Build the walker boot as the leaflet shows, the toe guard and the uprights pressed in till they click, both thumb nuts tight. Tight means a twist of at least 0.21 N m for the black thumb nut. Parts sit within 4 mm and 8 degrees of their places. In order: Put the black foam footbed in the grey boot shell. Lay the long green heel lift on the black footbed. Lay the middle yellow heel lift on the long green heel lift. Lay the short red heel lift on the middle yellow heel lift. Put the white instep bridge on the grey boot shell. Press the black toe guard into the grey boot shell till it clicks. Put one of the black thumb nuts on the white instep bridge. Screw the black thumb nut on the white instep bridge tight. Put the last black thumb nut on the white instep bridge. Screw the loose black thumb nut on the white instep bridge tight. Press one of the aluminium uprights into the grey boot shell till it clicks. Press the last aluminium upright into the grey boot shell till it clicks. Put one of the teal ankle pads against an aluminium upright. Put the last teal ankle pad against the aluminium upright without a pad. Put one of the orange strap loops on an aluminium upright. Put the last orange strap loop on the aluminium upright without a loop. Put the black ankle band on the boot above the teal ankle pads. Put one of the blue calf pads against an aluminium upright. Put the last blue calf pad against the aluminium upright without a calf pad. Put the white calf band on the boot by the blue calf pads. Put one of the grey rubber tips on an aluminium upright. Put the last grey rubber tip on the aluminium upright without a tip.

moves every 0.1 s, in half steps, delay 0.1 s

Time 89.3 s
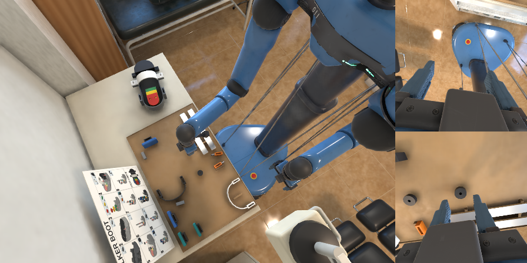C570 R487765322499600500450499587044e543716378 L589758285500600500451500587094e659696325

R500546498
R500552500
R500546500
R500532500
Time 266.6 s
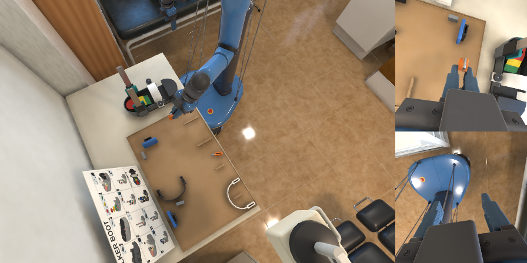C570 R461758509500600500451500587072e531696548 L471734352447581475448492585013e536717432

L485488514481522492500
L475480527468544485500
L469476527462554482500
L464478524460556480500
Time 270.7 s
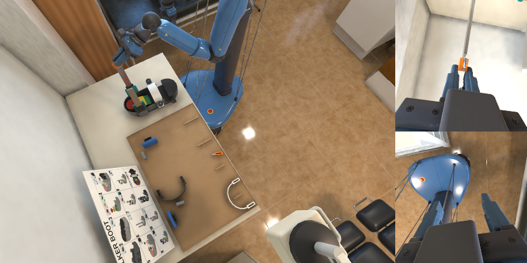C570 R461758509500600500451500587072e531696548 L412702401426554461546500411013e520717426

hold
L500502500
L500506500
L500508500
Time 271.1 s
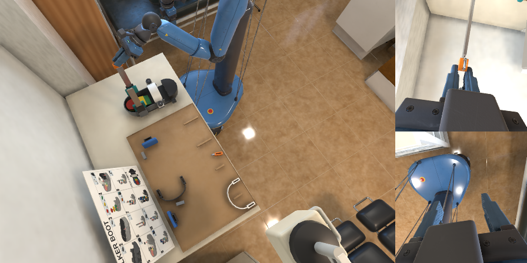C570 R461758509500600500451500587072e531696548 L412702401425554461546500411013e521717426

L500508500
L500508500
L500508500
L500508500
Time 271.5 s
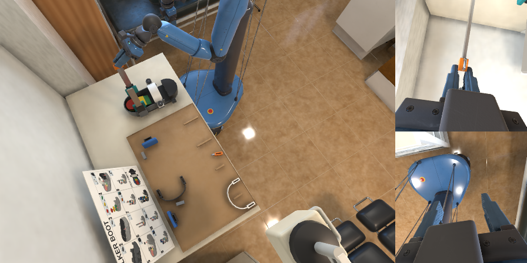C570 R461758509500600500451500587072e531696548 L412704401426554461546500411013e522717426

L500508500
hold
hold
hold
L500514500
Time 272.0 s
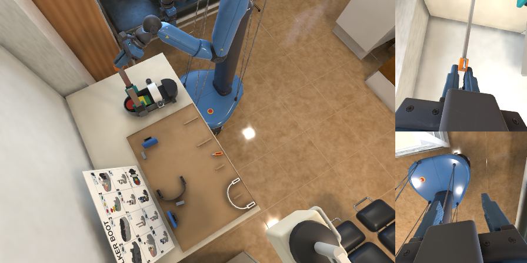C570 R461758509500600500451500587072e531696548 L412706401426554461546500411013e523717426

L500532500
L500544500
L500550500
L500554500
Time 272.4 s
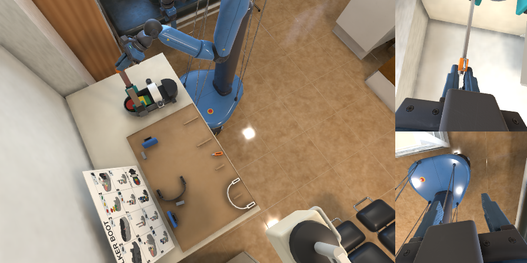C570 R461758509500600500451500587072e531696548 L412710401426554461546500411013e526717426

L500556500
L500558500
L500558500
L500556500
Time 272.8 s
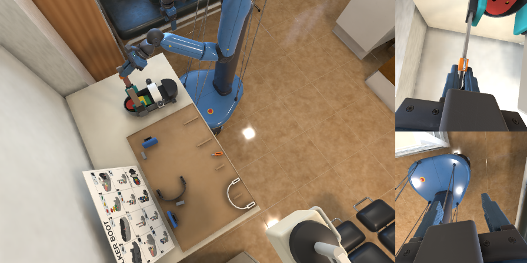C570 R461758509500600500451500587072e531696548 L412724401426554461546500411013e531717426

L500556500
L500552500
L502546500
L500534500
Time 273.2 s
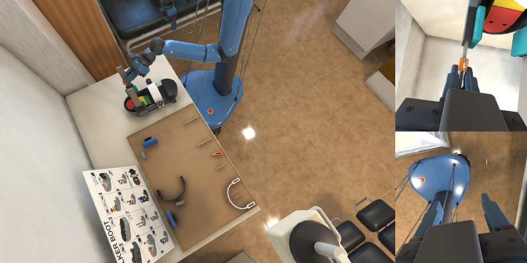C570 R461758509500600500451500587072e531696548 L412737401426554461546500411013e534717426

L500524500
L500512500
L500508500
hold
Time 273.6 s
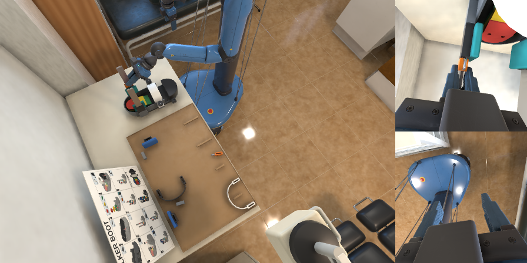C570 R461758509500600500451500587072e531696548 L412742401425554461546500411013e535717426

hold
L500498500500500500515
L500498500500500500513
hold
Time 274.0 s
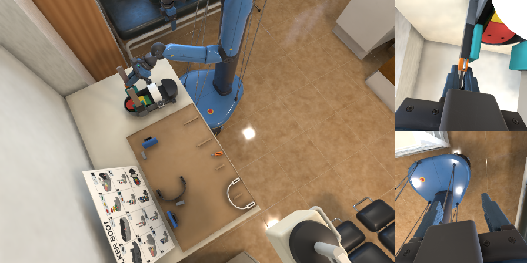C570 R461758509500600500451500587072e531696548 L412743401426554461546500411013e535717426

hold
L502496500
L513478507
L528458513
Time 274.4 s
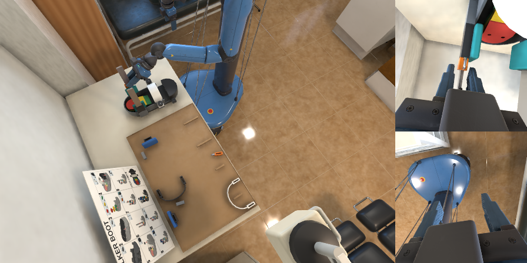C570 R461758509500600500451500587072e531696548 L412742401425554461546500411026e535717426

L538438520
L545424523
L547418525
L549418525
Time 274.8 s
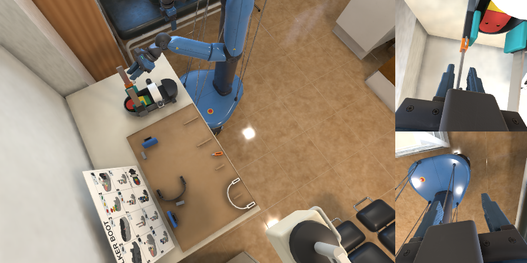C570 R461758509500600500451500587072e531696548 L420729405425554461546500411026e541717426

L550420519500496500500
L551430509502492498504
L553454486506484495500
L556480460510472495500
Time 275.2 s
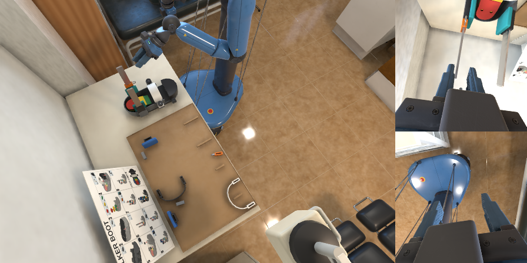C570 R461758509500600500451500587072e531696548 L431712409427555460548500413026e545717425

L563508431515458494500
L573532410519448492500
L582544405519440492500
L591544408517436492500
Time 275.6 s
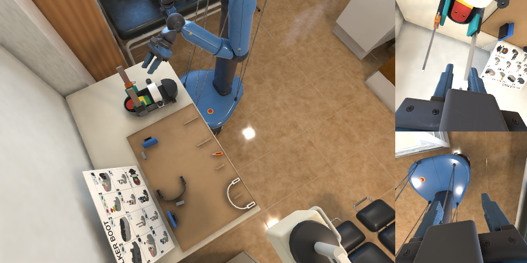C570 R461758509500600500451500587072e531696548 L445713395443563447571506430030e548716426

L602544417517434492500
L609544426517432494500
L614540436516432496500
L617540445516430496500
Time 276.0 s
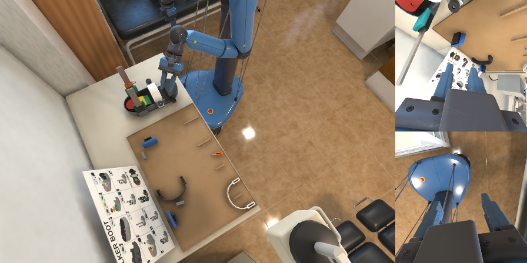C570 R461758509500600500451500587072e531696548 L467723377475573437596510473030e551716430

L607546450514428497500
L587552448510428497500
L560564439508430495500
L539574429508432495500
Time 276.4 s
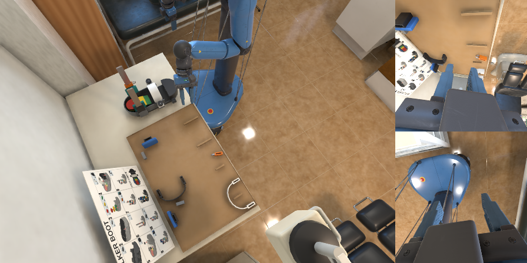C570 R461758509500600500451500587072e531696548 L490733365509580441596508526030e549716435

L528578419506432495500
L527578413503432494500
L535572410503430494500
L545562409501428492500
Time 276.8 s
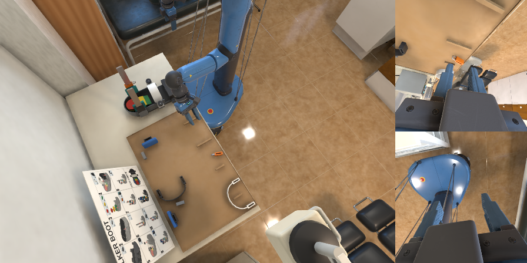C570 R461758509500600500451500587072e531696548 L497750348539582457571503571030e532718426

L559550411499428490500
L570540418497428488500
L579528425497430486500
L580518435499438486500
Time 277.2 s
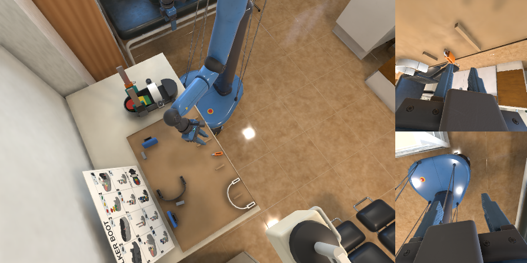C570 R461758509500600500451500587072e531696548 L510761329561578486523499597030e518714404

L566508457499454490500
L546502475497470492500
L523500490498484496500
hold
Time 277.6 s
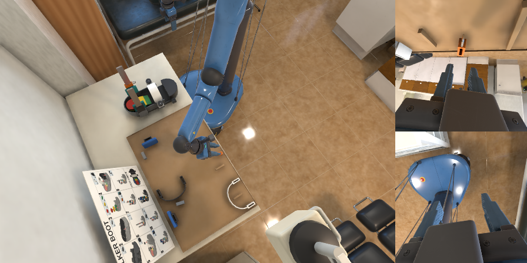C570 R461758509500600500451500587072e531696548 L524764319569572509487500599030e515706386

L500498500
hold
hold
hold
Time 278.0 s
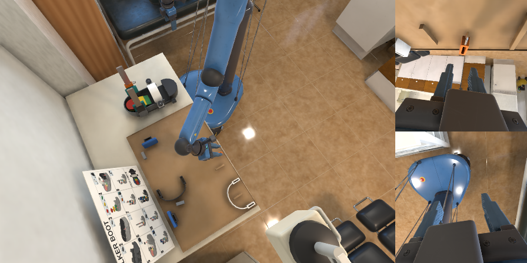C570 R461758509500600500451500587072e531696548 L524764319569572511484500599030e515706385

hold
L500500498
hold
L500500500
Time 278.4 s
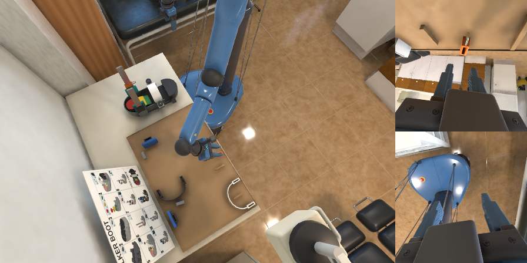C570 R461758509500600500451500587072e531696548 L525764318569572510485500599030e515705384

hold
hold
L500522500
L500546500500502500500
L498552500
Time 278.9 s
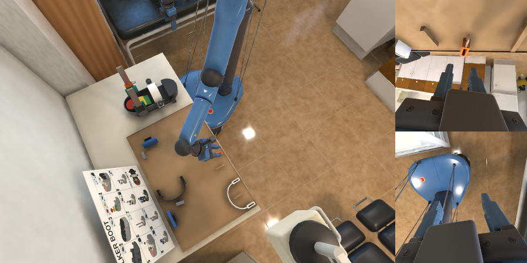C570 R461758509500600500451500587072e531696548 L525766319569572511485500599030e515705384

L498548500500502500500
L500532500
L500514500
L500504500
